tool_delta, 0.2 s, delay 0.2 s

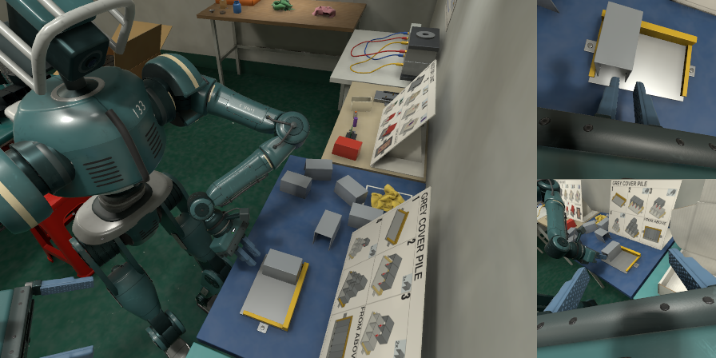R -311 491 207, 87 35 35, 38 -1 -93, 110. L -72 749 466, 58 78 -23, -36 -1 -93, 21. Base. Camera 826, -3 70 72, 100 4 0

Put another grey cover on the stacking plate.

R500500500 L527443490519482472553 B500500500
